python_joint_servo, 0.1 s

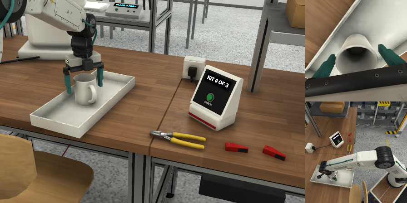R joints -48 33 84 0 63 -48, 686 470 65, 0 0 -100, 99 11 0, 110. Camera 383 -511 551, 45 76 -47, 87 -49 5
arm.servo_j([-0.837, 0.583, 1.458, 0.001, 1.103, -0.839])
arm.gripper.move(0.110)

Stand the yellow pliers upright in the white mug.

arm.servo_j([-0.832, 0.548, 1.415, 0.001, 1.178, -0.844])
